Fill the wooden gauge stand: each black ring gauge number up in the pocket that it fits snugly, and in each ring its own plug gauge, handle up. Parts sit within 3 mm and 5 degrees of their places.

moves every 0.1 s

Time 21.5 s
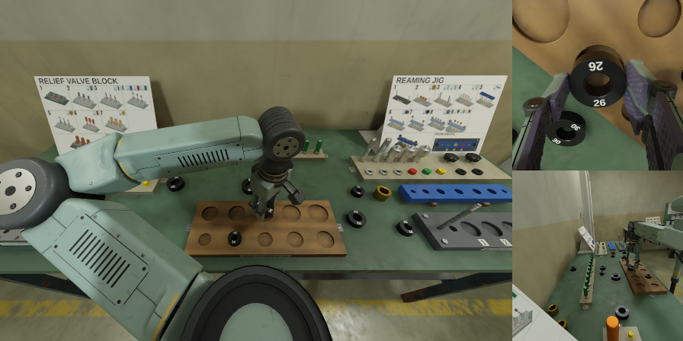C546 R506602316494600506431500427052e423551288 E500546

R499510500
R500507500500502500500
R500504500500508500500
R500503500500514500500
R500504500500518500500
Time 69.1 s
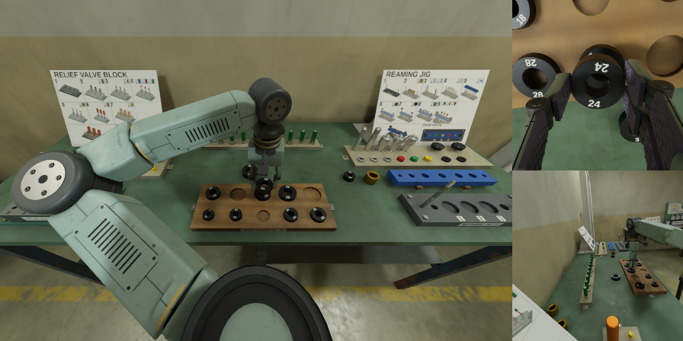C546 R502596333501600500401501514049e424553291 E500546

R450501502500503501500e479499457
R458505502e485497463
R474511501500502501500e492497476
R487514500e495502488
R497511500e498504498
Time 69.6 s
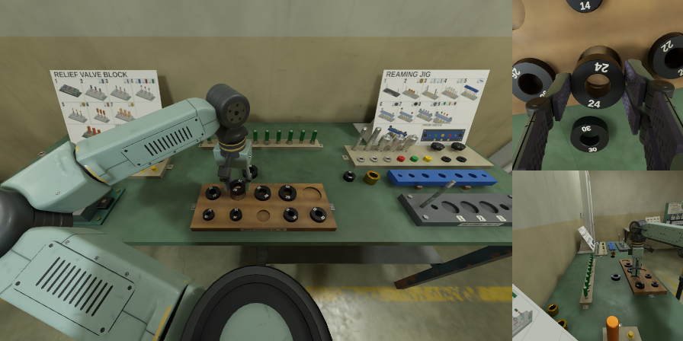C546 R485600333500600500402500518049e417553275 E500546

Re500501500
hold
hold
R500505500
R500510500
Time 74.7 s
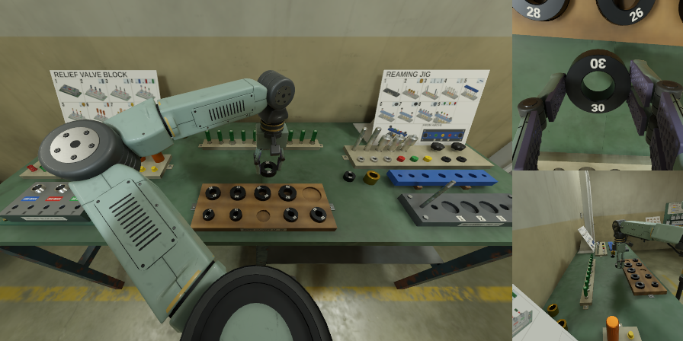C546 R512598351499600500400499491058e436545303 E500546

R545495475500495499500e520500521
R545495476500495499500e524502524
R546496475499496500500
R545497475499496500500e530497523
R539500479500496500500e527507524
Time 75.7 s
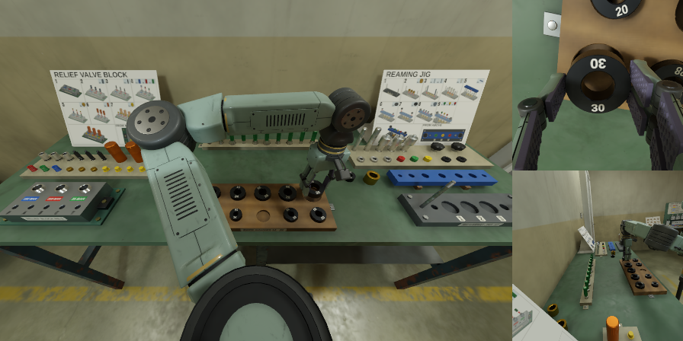C546 R545601334500600500402500480058e455546321 E500546

hold
hold
R500505500
R500510500
R500511499500501500500
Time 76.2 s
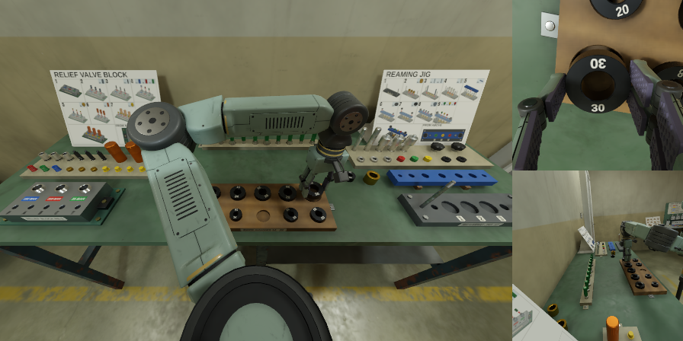C546 R544604334500600500402500480058e455547321 E500546

R500507500500503500500
R500504500500508500500
R500503500500514500500
R500504499500518500500
R500504500500517500500
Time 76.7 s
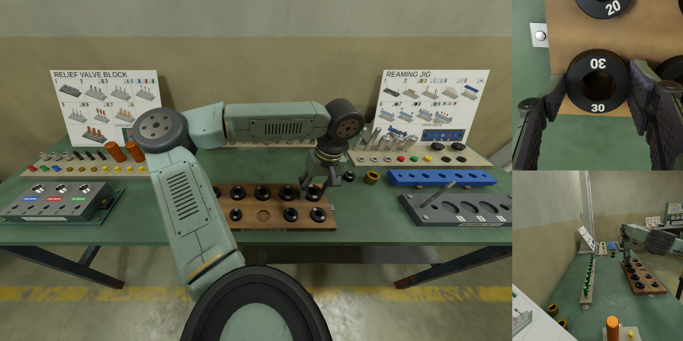C546 R544607334500600500400500497058e455551322 E500546

R500503500500511500500
hold
R500500500500501500500
hold
hold
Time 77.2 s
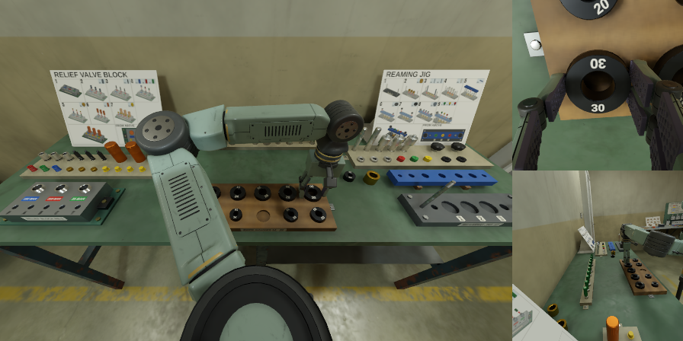C546 R544608334500600500400500508058e455552323 E500546

R500501500500500500510
R500501500500500500509
hold
hold
hold
hold
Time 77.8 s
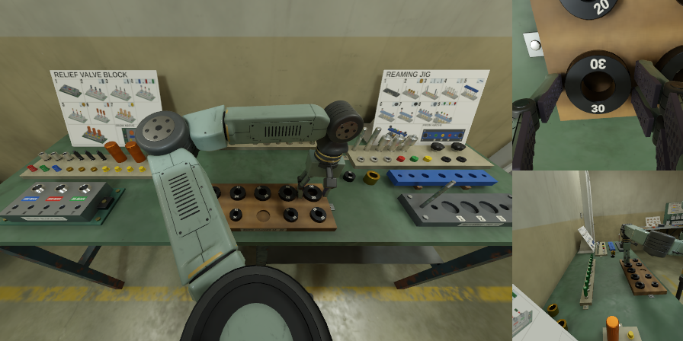C546 R544608334500600500400500508067e455552323 E500546

R500489500
R503479501500499500488
R515476508500497500500
R528483515500495500500
R540493522500493500500
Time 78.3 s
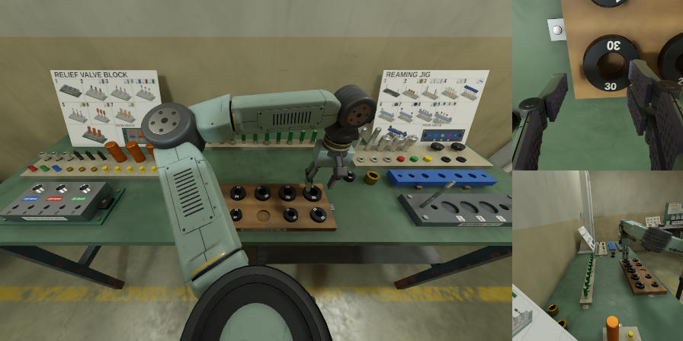C546 R550600337500600500400500504055e461548324 E500546

R548500526500492500500
R550505527500492500500
R549507526501492500500
R546508524501492500500
R539508521501492499500
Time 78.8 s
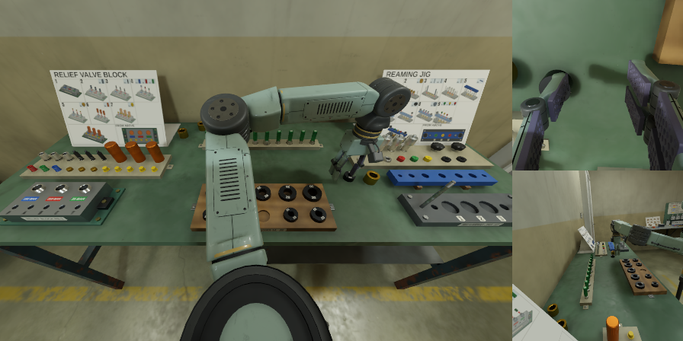C546 R574602350499600499400499490055e486548333 E500546

R530508517501493499500
R521506512501494499500
R511503507
hold
hold
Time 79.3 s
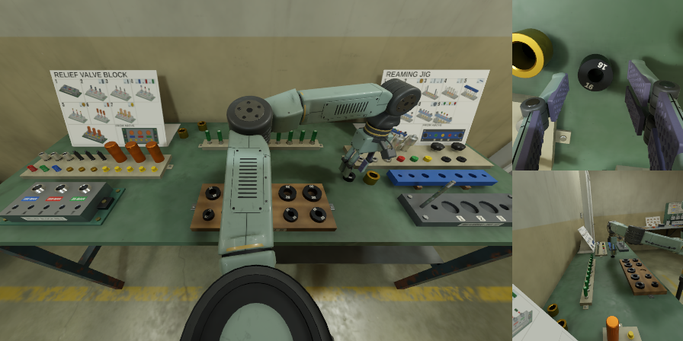C546 R583604356500600500402500482055e496549334 E500546

hold
R502507501
R502514502
R502518501
R501514500500500500473
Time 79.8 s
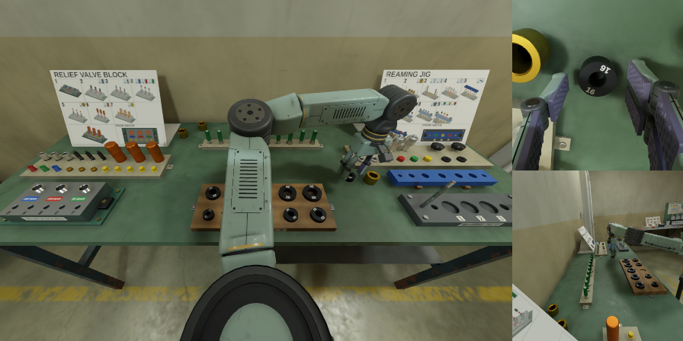C546 R584608356500600500402500482055e496551335 E500546

R500509500
hold
R500501500
hold
hold
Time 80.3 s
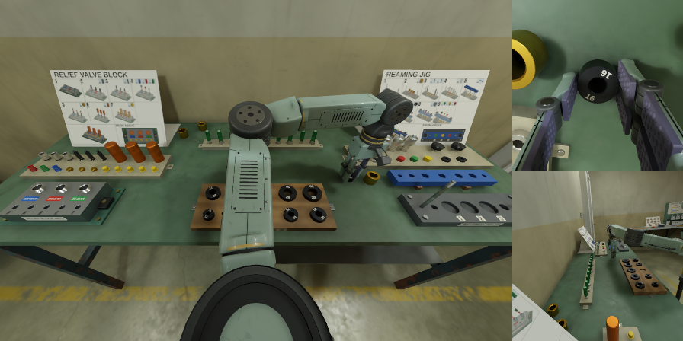C546 R584611356500600500402500482037e496553335 E500546

R498489499500500500490
R494479497500500500490
R482472491
R469474484
R459480479500499500500
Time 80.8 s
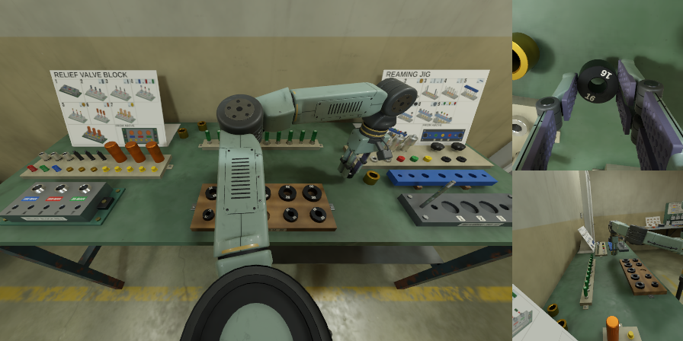C546 R577602353500600501402500482037e489548333 E500546

R452486475
R450493474
R448496474
R448497474
R448497473
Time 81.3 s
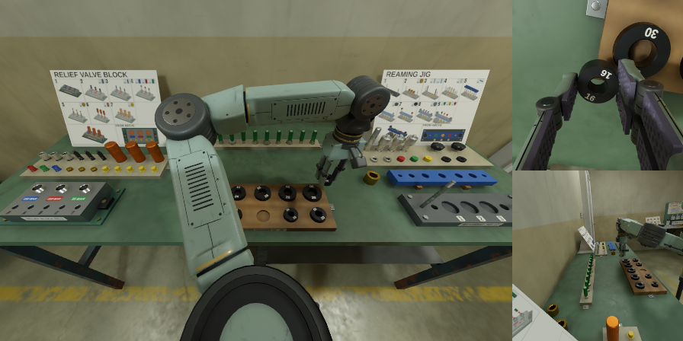C546 R552597340501600501402501481037e463545324 E500546

R448498473499499501500e450500471
R448498473
R447497473
R447497473
R449498474
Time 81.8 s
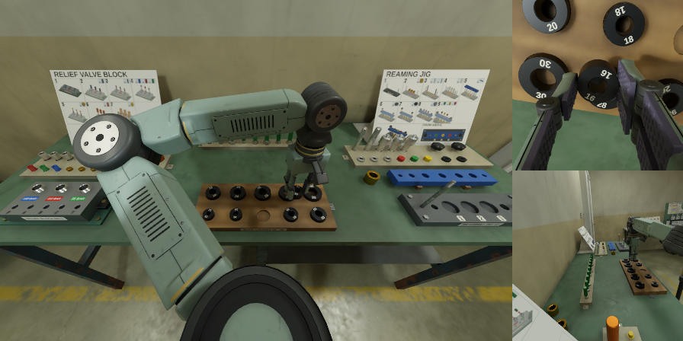C546 R526596326500600501402501481037e438547307 E500546

R449499474
R455501477
R462505481e471507457
R475512487e481495463
R488515493499499500500e491495478
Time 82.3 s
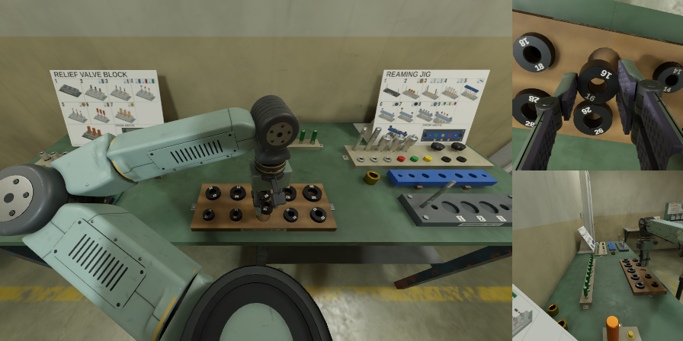C546 R506598315500600501402500480037e422552286 E500546

R496511498
hold
hold
hold
R500506500
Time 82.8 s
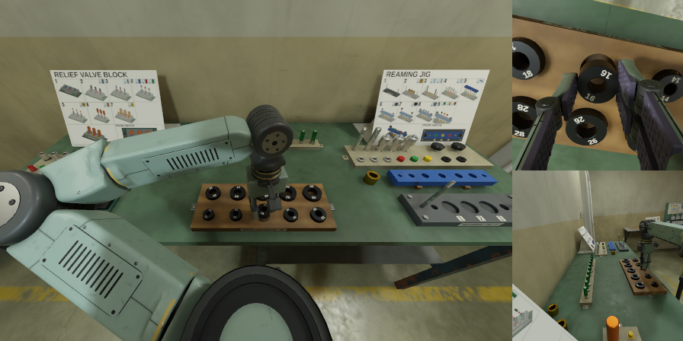C546 R505601314500600500402500480037e420553283 E500546

R500511500
R500511500500501500500
R500507500500503500500
R500505500500508500500
R500504500500514500500
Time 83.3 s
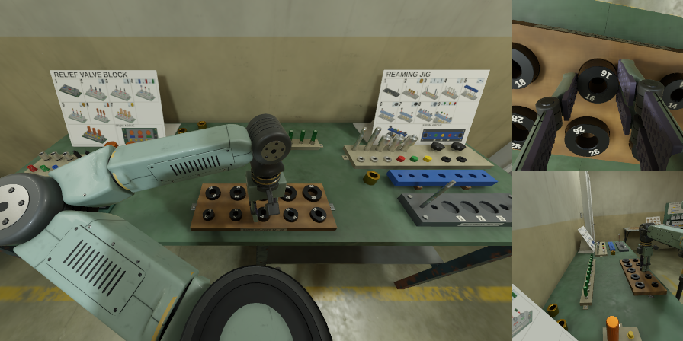C546 R505606314500600500401500484037e420556284 E500546

R500504500500518500500
R500505500500518500500
R500503500500512501500
R500501500
hold
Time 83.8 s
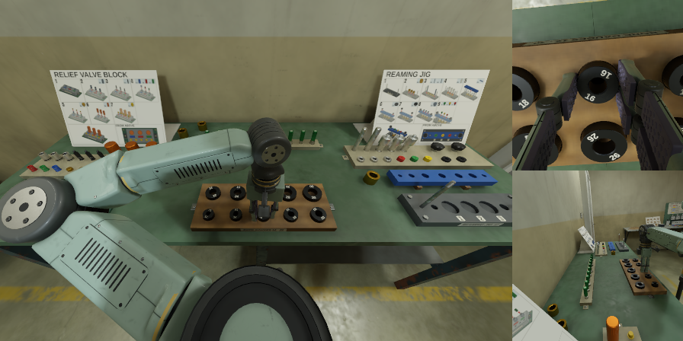C546 R505607314500600500400500508037e420560287 E500546

hold
R500501500500500500510
hold
hold
hold
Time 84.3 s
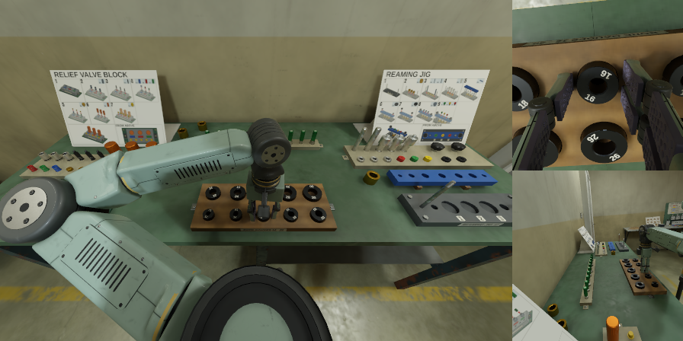C546 R505607314500600500400500508047e420560286 E500546

hold
hold
R500489500
R499478503500500500483
R497473515500499500500e503483499
R494477530e505473496
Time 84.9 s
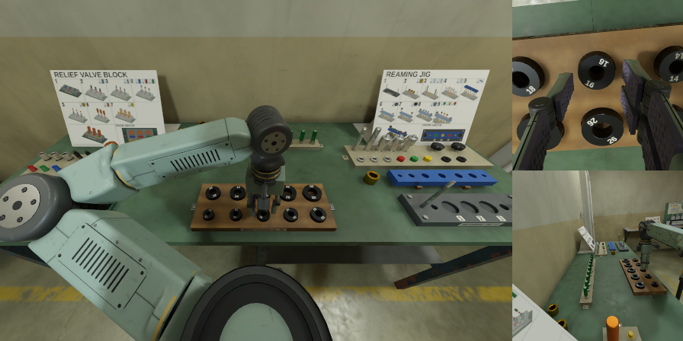C546 R504600316500600500400500507043e421556286 E500546

R491483544500499500500e507477501
R489490551500499500500e508490510
R489493556
R488494557501498500500
R488494556
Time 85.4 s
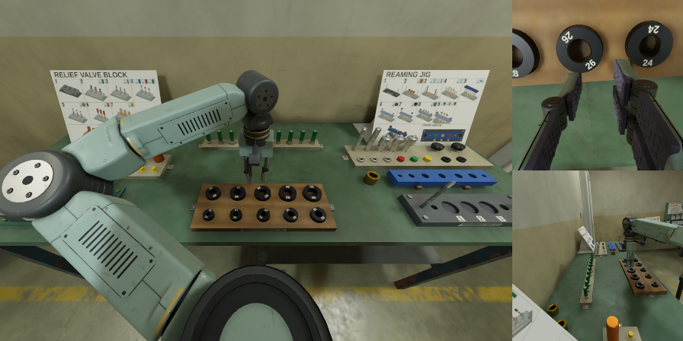C546 R499594342500600499400500505030e425551292 E500546

R488494556501498500500
R489494557
R488494557501498501500
R488495556501498501500
R488494557
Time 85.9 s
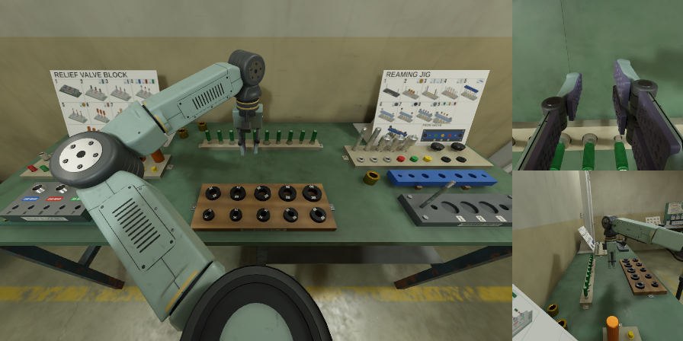C546 R492591370500600499400500502030e434551305 E500546

R488495558502498501500
R489496555
R490498550
R491501544501499500500
R493503533501498500500
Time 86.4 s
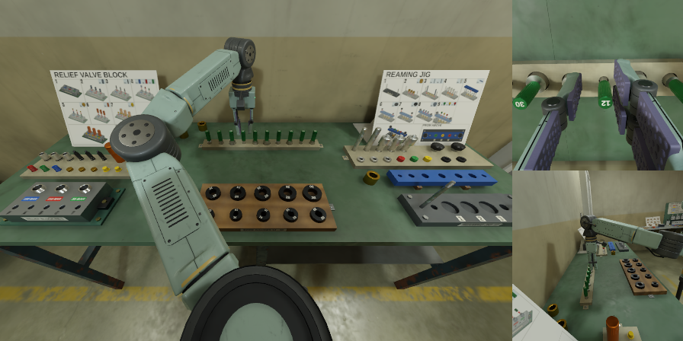C546 R487589396500600499400500500030e448551318 E500546

R495503524
R498502513
R499501505
hold
hold
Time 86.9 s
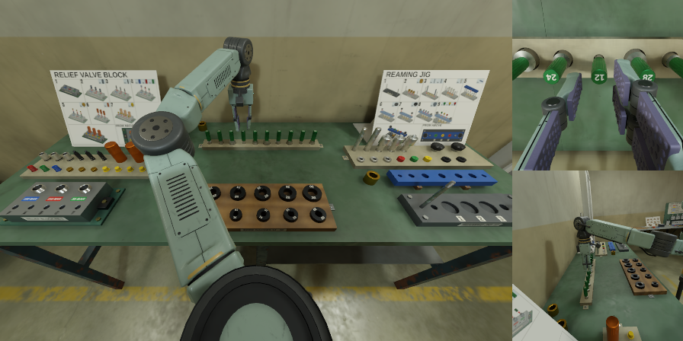C546 R485590403500600500400500499030e453552321 E500546

R499509501
R499517501
R499521501
R500517500500500500479
R500511500
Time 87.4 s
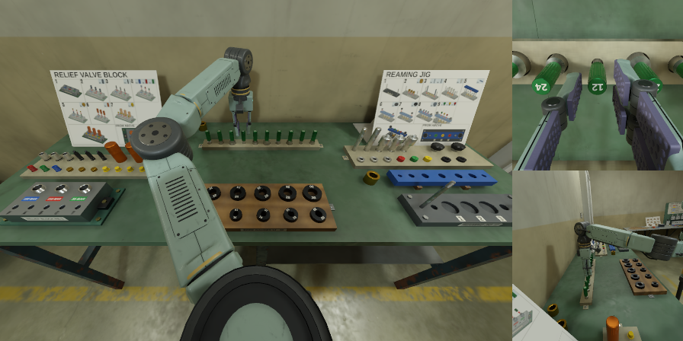C546 R485597403500600500400500499030e451555321 E500546

R500505500
hold
hold
hold
hold
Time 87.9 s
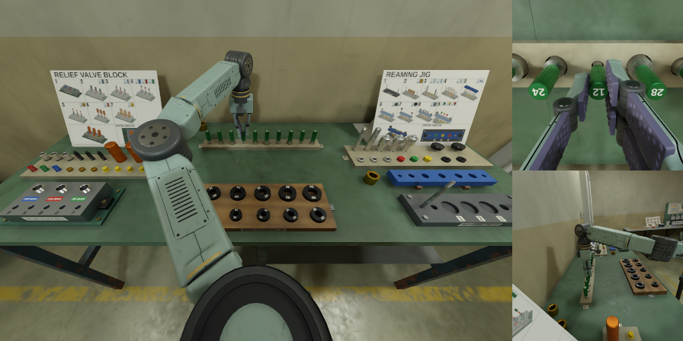C546 R485598403500600500400500499015e451556321 E500546

hold
R500488500
R499477497
R497471485
R493475469
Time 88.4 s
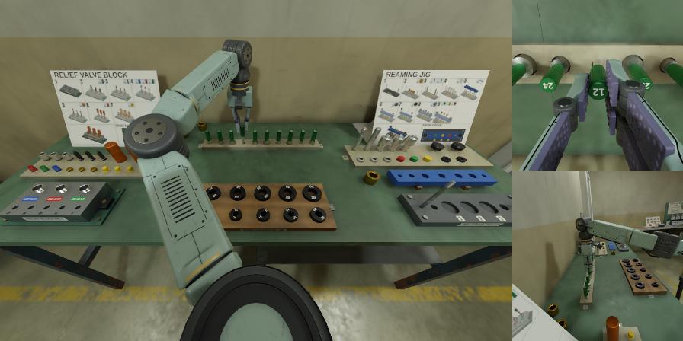C546 R484590399500600500400500499015e451552320 E500546

R488483454
R487491446
R486496442
R486496442
R486496441
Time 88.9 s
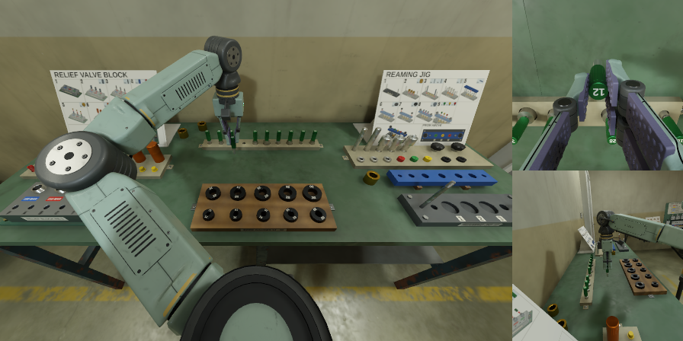C546 R478586372500600502400500499015e432549301 E500546

R486496441e471497454
R486496441
R486496441e478492448
R486496440e482487443
R486496440e485491443
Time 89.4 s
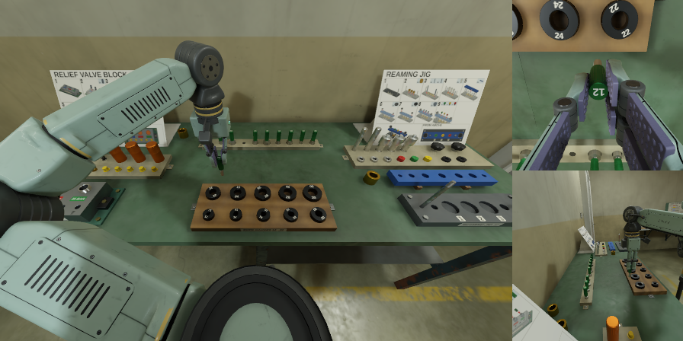C546 R471583342499600501400500499015e419546275 E500546

R486496440e486501445
R487497442e488508448
R488499447e492506447
R490503456e499497449
R493511470e501497461
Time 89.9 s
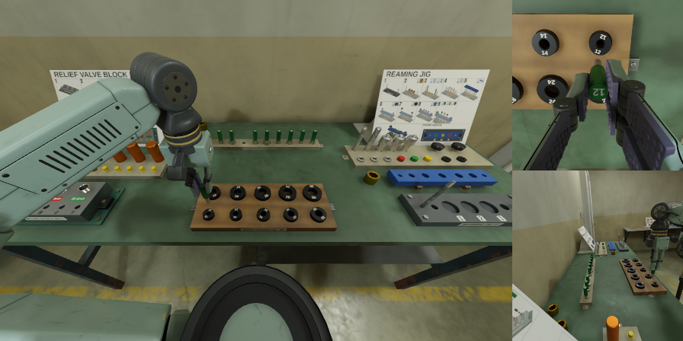C546 R465583316500600501400500499015e415547247 E500546

R496515484
R499512495
hold
hold
hold
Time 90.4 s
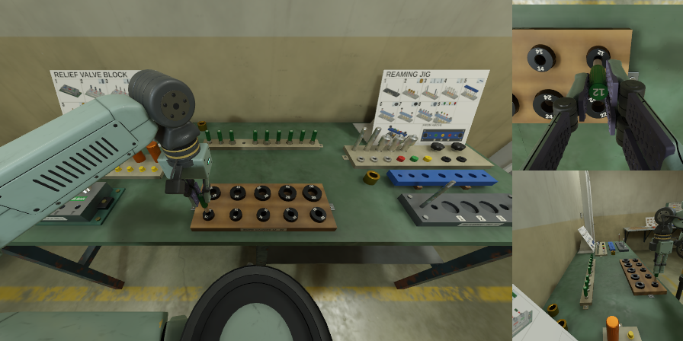C546 R465587313500600500400500499015e415548242 E500546

R499504500
R499508500
R500510500
R500509500
R500510500
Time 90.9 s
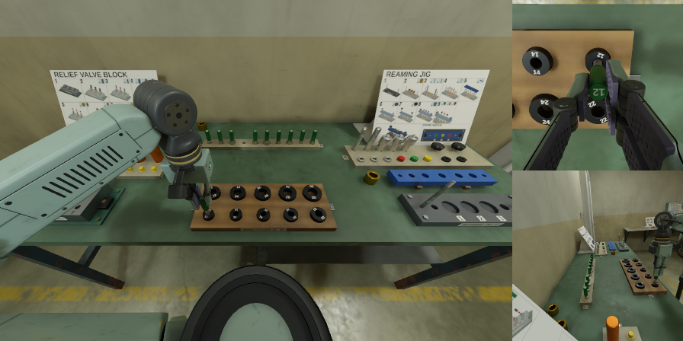C546 R465591313500600500400500499015e414550242 E500546

R500512500
R500512500
R500511500
R500506500
hold
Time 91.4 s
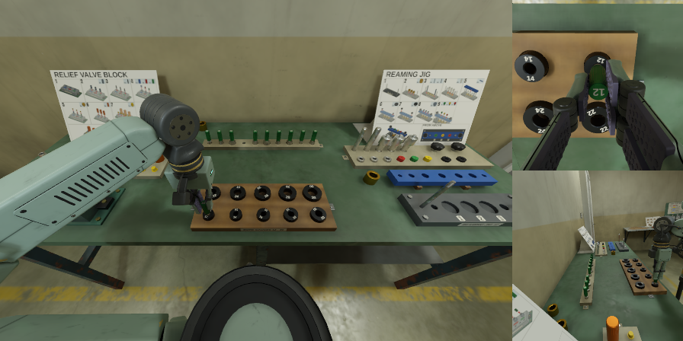C546 R465596314500600500400500499015e413553242 E500546

hold
R500501500500500500515
hold
hold
hold
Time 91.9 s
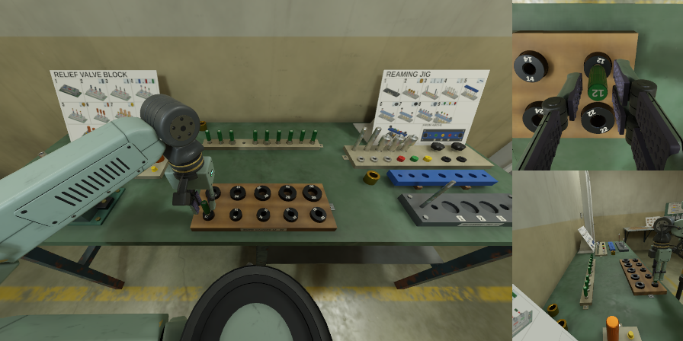C546 R465596314500600500400500499030e413553241 E500546

hold
hold
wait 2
R500489500
R500478502e504486501
R499471512
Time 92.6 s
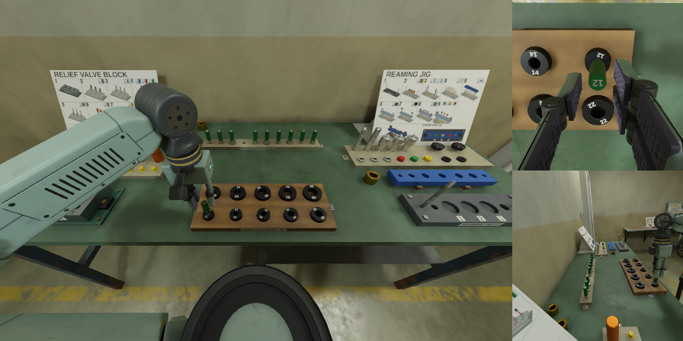C546 R465590314500600500400500499030e414551242 E500546

R499473524500499500500
R498485539500498500500
R498497551500498500500
R498503557500498500500e508491547
R498504558500498500500
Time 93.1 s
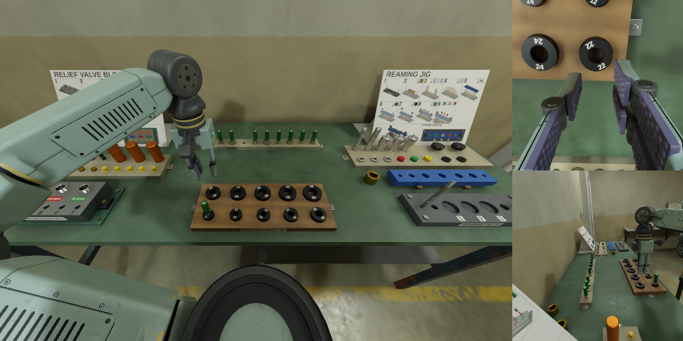C546 R463585337501600499400500496030e417544260 E500546

R497504558501497501500
R498505557501497501500
R498505558501497501500
R498505559502497500500
R497505558502497500500
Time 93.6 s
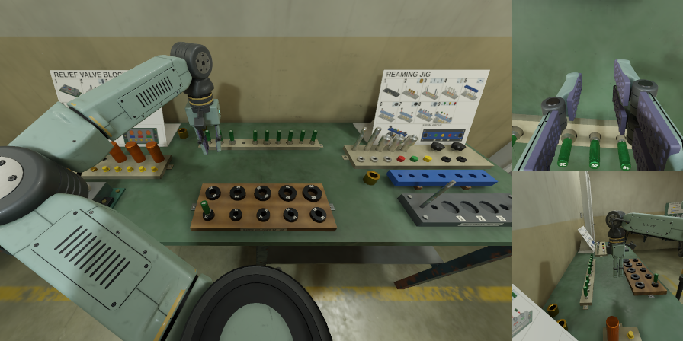C546 R462587366501600499400501491030e424544284 E500546

R497505557501497501500
R497505557501497501500
R498505556
R497504553502498500500
R498504546502498501500
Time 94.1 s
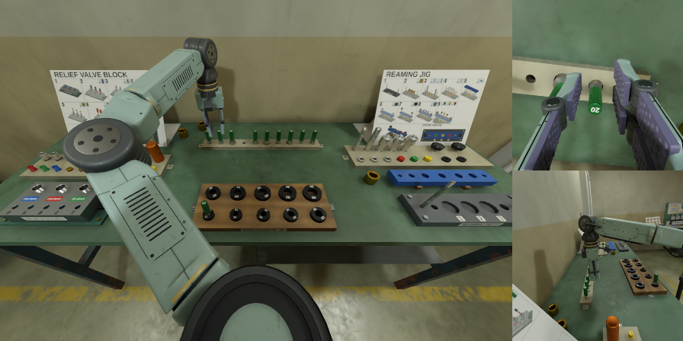C546 R460589394501600499401501486030e438547307 E500546

R498503536501497501500
R499503525
R499502513
hold
hold
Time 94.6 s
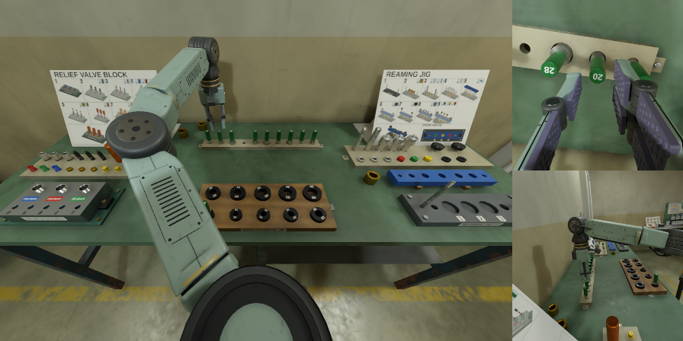C546 R460590403500600500401500484030e447549316 E500546

hold
R500509501
R500518501
R500521501
R500517500500500500478
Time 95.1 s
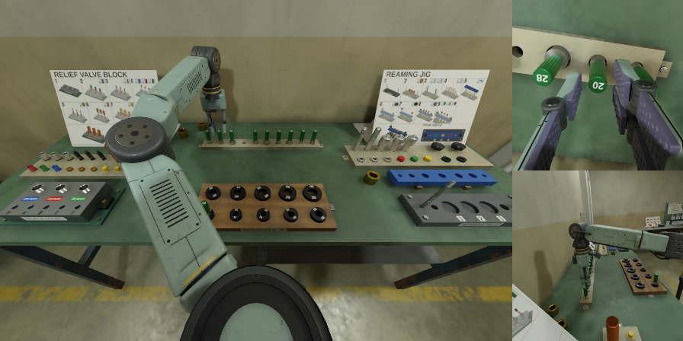C546 R460596403500600500401500484030e445551315 E500546

R499510500
R499505500
R500501500
hold
hold
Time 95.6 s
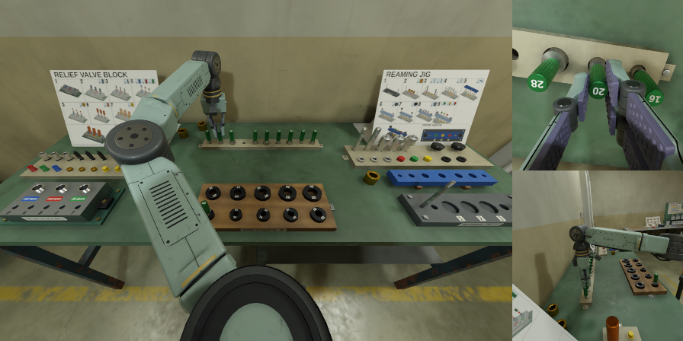C546 R460598403500600500401500484015e444553315 E500546

R500489500500500500492
R502478498
R510471490
R520474479500501500500
R529483468
